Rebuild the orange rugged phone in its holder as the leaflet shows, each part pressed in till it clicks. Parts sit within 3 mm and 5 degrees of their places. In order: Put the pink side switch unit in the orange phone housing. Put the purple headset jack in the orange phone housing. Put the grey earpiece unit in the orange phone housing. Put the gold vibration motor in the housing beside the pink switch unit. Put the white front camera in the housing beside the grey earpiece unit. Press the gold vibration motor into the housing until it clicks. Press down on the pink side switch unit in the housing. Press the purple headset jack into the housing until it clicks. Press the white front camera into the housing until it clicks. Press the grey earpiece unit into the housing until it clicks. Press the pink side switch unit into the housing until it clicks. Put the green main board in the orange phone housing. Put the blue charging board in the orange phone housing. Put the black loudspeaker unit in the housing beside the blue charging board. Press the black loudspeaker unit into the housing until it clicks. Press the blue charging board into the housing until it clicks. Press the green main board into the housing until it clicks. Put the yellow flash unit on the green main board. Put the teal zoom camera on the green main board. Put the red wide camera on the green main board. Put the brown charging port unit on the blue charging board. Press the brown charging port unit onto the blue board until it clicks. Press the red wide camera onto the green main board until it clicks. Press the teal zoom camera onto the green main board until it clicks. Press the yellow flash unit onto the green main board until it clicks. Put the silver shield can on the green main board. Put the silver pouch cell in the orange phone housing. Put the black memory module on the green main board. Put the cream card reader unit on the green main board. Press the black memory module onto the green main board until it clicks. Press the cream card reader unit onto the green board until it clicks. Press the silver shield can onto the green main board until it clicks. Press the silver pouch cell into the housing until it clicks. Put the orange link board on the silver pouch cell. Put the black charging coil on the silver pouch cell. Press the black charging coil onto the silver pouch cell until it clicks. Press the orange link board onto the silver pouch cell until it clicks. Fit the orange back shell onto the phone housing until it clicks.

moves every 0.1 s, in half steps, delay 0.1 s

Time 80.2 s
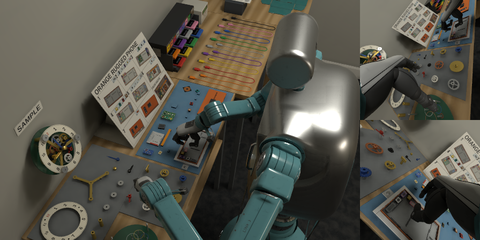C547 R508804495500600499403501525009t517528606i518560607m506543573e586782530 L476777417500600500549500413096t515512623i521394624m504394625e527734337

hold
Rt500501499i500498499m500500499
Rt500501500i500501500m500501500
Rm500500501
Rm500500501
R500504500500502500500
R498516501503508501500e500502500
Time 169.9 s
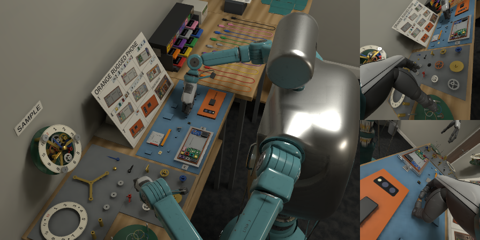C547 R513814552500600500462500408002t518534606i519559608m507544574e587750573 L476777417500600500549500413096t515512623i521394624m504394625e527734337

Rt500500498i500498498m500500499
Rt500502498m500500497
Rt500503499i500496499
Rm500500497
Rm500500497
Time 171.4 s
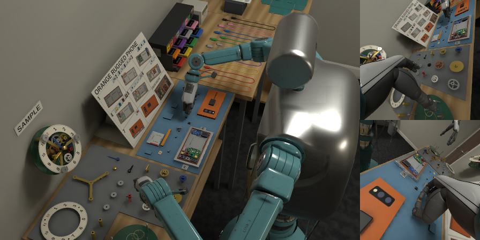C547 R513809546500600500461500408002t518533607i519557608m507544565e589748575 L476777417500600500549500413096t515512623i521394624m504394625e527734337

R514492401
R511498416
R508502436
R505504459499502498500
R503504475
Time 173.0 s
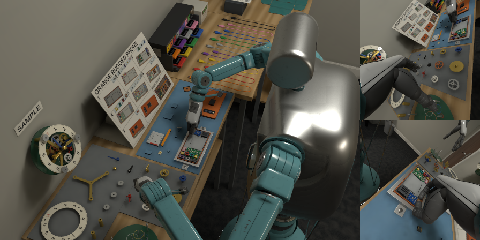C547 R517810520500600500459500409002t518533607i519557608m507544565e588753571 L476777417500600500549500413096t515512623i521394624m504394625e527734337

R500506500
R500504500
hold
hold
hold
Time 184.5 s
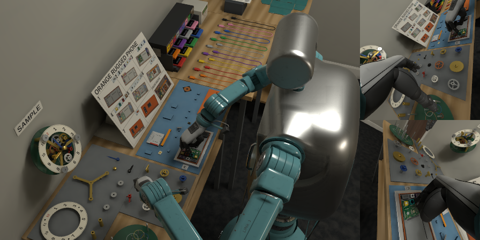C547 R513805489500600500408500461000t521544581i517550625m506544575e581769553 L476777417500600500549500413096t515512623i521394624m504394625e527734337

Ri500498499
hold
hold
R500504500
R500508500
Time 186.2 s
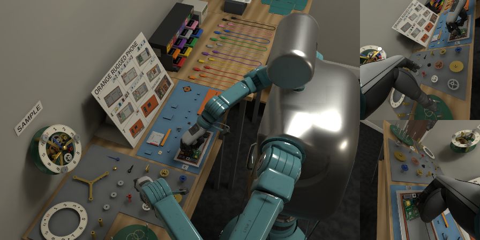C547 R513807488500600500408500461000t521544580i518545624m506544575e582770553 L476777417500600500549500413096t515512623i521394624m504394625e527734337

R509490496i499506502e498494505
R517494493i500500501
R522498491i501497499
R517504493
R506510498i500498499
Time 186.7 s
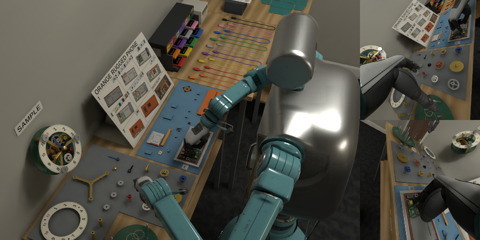C547 R516805487500600500408500461000t521544581i517549625m506544575e583769553 L475777417500600500549500413096t515512623i521394624m504394625e527734337

Ri500499500
Ri500499500
R500500500
Ri500499500
hold
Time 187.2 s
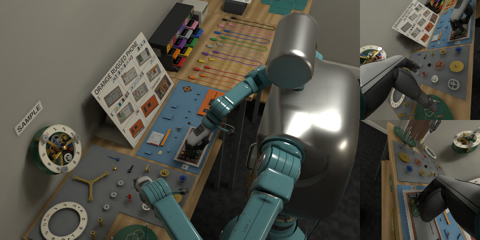C547 R517806487500600500408500461000t521544581i517547624m506544575e584770553 L476777417500600500549500413096t515512623i521394624m504394625e527734337

R500504500i500501500
R500508500
R500514500
R500518500
R503526501i499502501
R504530500i499506502
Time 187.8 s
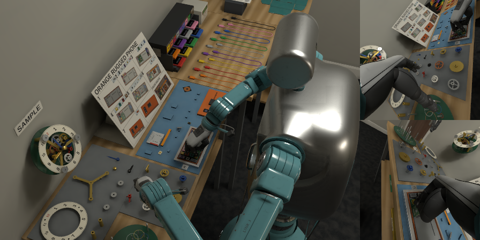C547 R517807487499600500408499461000t521544580i518544623m506544575e585770553 L476777417500600500549500413096t515512623i521394624m504394625e527734337

R505532502i499506502
hold
hold
hold
R510512504i498509503
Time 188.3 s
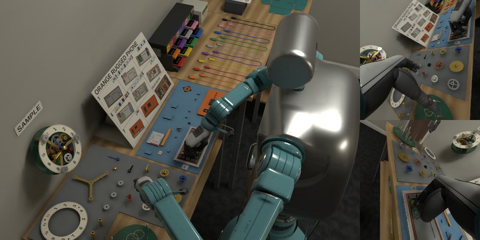C547 R516808486498600499408498461000t521544581i518541622m506544575e584770553 L476777416500600500549500413096t515512623i521394624m504394625e527734337

R510494504i498510504
R505486502
R500480500i499506502
R502480499i500499500
R500484500i501496499
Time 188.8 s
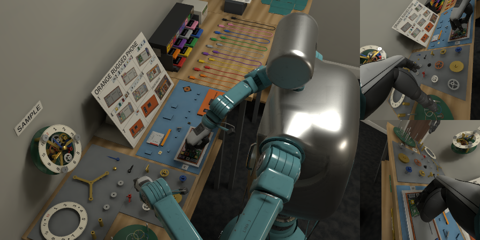C547 R517804487500600500408500461000t521544581i516552626m506544575e584770553 L476777417500600500549500413096t515512623i521394624m504394625e527734337

R500492500
hold
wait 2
Rt500500502i499503501
Rt499498518i498517504
Rt497481538i497537504
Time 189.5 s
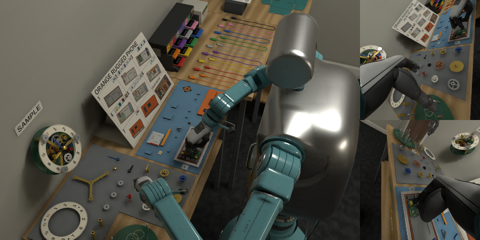C547 R517803487500600500408500461000t521544581i517549625m506544575e583769553 L476777417500600500549500413096t515512623i521394624m504394625e527734337

Rt495458539i498548499
Rt496448522i500539495
Rt498463505i501522495
Rt499482499
Rt499493499
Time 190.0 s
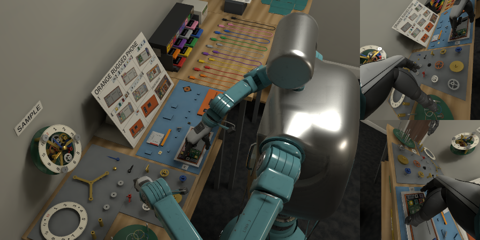C547 R517803487500600500408500461065t516492624i515601625m506544575e583769553 L476777417500600500549500413096t515512623i521394624m504394625e527734337

hold
R498500505497502499500t500509501i500496500
R494502518490504496500t500511501i499490500
R488504535480508493500t500512501i500490500
R483504553472512490500t500510497i500494498
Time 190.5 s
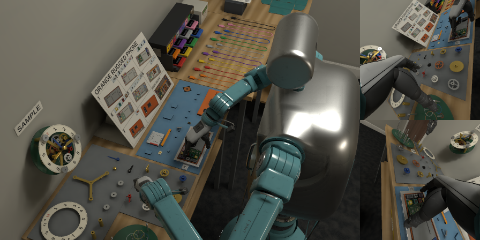C547 R517803488501600497407500463059t515496624i515596627m506544575e584769554 L476777416500600500549500413096t515512623i521394624m504394625e527734337

R476502568469514489500t500511490i500493489
R471502583468516490500t501512483i501489482
R470502590466516490500t501509486i501490485
R469502593464516491500t500510491i501490492
R469502593465516493500t501511497i501490498
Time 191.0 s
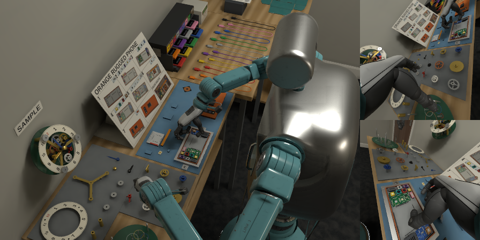C547 R510804508509593465403500476030t516516608i516577609m506544575e593761567 L476777417500600500549500413096t515512623i521394624m504394625e527734337

R469502593465516495500t501506499i501495500
R472502585465514495500t500502500i500495500
R477502575465514495500i500497500
R482506557466514497500
R488514539471512499500t500503500
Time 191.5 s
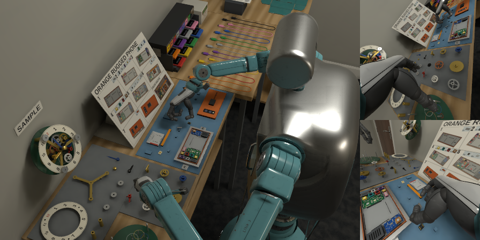C547 R502803530506577436400500490018t517523607i517568608m506544575e594760568 L476777417500600500549500413096t515512623i521394624m504394625e527734337

R493518525480510498500t500500499
R495512515488506498500t501503499i501496499m500500498
R499506507t501502500i500499500m501500500
Rt500502499i500498499m500500499
R500500500t500502500i500501500m500500501
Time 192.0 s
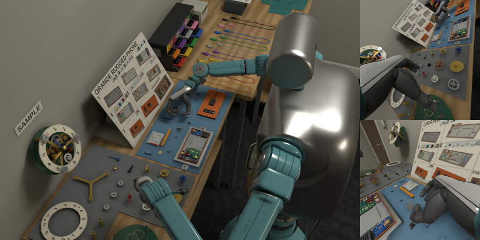C547 R501806535503567426400500496014t517526606i518565607m506544573e594762566 L476777417500600500549500413096t515512623i521394624m504394625e527734337

Rt500501500
hold
hold
R500512489497500499500
R501524476
R500528470
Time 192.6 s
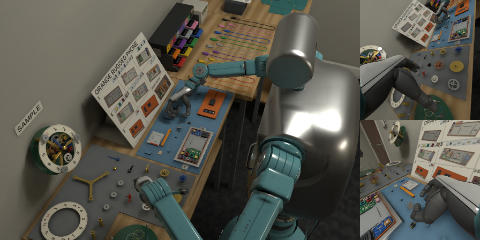C547 R501808533503567425400500496013t517527606i518566607m506544574e593763565 L476777417500600500549500413096t515512623i521394624m504394625e527734337

R501526471
R501522476
R501518482
R501512487
R501506493
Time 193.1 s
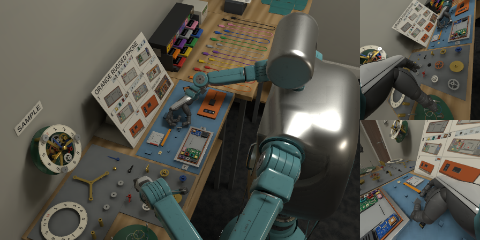C547 R501814527503566425400500496013t517527606i518566607m506544574e593766561 L476777417500600500549500413096t515512623i521394624m504394625e527734337

R501502497
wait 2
Rt500502500i500498500
Rt500505500i500496500
Ri500496500
Ri500495500
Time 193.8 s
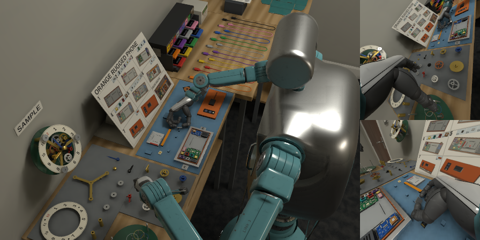C547 R501814526503566425400500496008t517530606i518564607m506544574e593766561 L476777417500600500549500413096t515512623i521394624m504394625e527734337

Ri500495500
Rt500498500i500499500
Rt501501498i501498498m500500498
Rm500500497
Rt501504499i501496499m500500497
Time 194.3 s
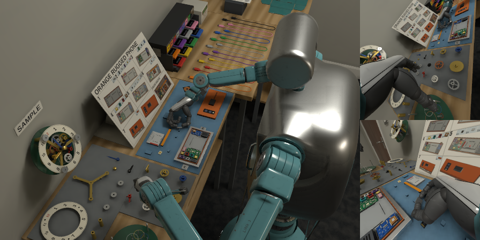C547 R501814526503567425400500496007t518530606i518562607m506544573e593766561 L476777417500600500549500413096t515512623i521394624m504394625e527734337

Rm500500497
Rm500500497
Ri500496498m500500497
Rm500500497
R499500498
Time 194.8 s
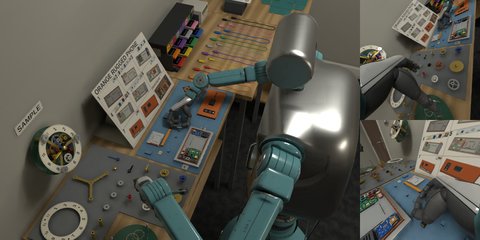C547 R501814526503567425400500496007t518531607i518561608m506544568e593766561 L476777417500600500549500413096t515512623i521394624m504394625e527734337

R499494498t499503498m500500497
R499486498
R500480500
R500474500
R500470496504494500500
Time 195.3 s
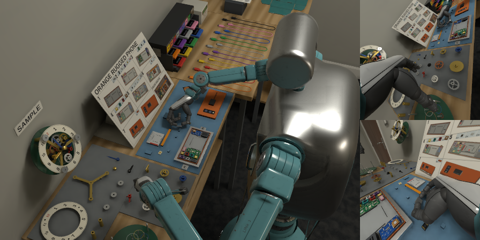C547 R501811526503567425400500496007t518531607i518562608m506544565e594766562 L476777417500600500549500413096t515512623i521394624m504394625e527734337

R503470490512486502500
R506480482516478502500
R509490475519474503500
R512496467519472505500e479486507
R515498463519470505500
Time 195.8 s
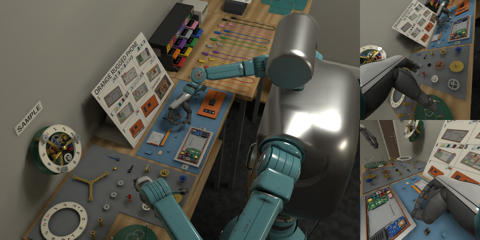C547 R503806522513576436402500479007t518531607i518562608m506544565e591762565 L476777417500600500549500413096t515512623i521394624m504394625e527734337

R514496462520470507500
R516496461521470509500
R516498461521470509500
R516498461519470509500
R518498460517470510500
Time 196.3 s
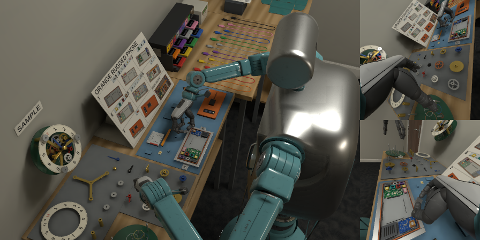C547 R508806511523588459413500450007t518531607i518562608m506544565e586760565 L476777417500600500549500413096t515512623i521394624m504394625e527734337

R518498460518472512500
R518498460518472512500
R518498460516470513500
R519498462514470514500
R519500462515470515500
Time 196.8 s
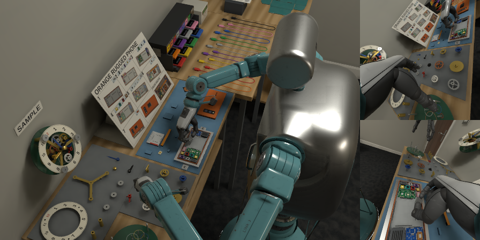C547 R513805503521595478428500431007t518531607i518562608m506544565e582760564 L476777417500600500549500413096t515512623i521394624m504394625e527734337

R519498462513470516500
R519498462511470517500
R519500468511472517500
R515500474511472517500
R511504480509474516500
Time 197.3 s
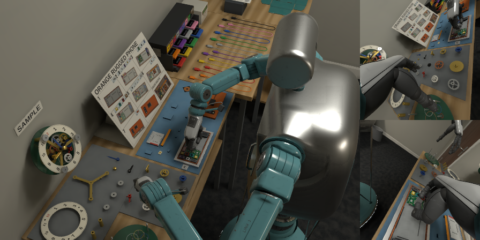C547 R518805493508600496452500412007t518531607i518562608m506544565e579760562 L476777417500600500549500413096t515512623i521394624m504394625e527734337

R509508485505480513500
R505508491504488509500
R502506495502494506500
hold
hold
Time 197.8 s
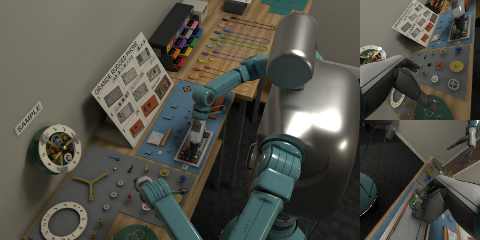C547 R518807491500600500462500408007t518531607i518562608m506544565e579761561 L476777417500600500549500413096t515512623i521394624m504394625e527734337

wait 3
R503510501500496500500
R503518501500492500500
R503518501
R500514500
R500510500
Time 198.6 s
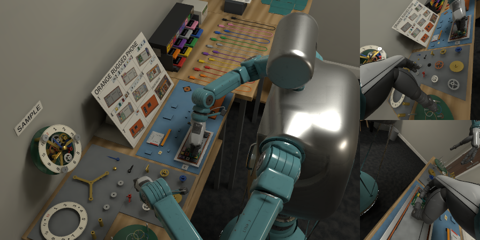C547 R519810491500600499465500406007t518531607i518562608m506544565e579762560 L475777417500600500549500413096t515512623i521394624m504394625e527734337

R500506500
hold
hold
hold
Rt499502499i500498499
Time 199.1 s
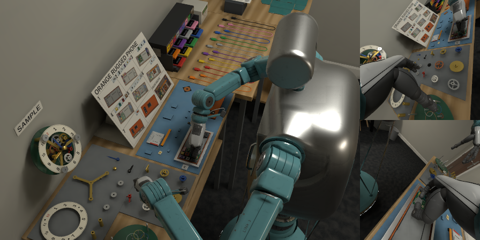C547 R519811491500600500465500406007t518531607i518562608m506544565e580762560 L476777417500600500549500413096t515512623i521394624m504394625e527734337

Rt501500500i500499500
Rt500499500i500501500
Rt500498500i500502500
Rt500497500i500503500
Rt500497500i500504500m500500504
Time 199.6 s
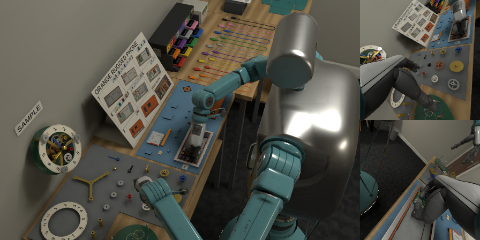C547 R519811491500600500465500406008t518530607i518563608m506544565e580762560 L476777417500600500549500413096t515512623i521394624m504394625e527734337

Rm500500506
Rm500500506
Rm500500505
hold
Rm500500502
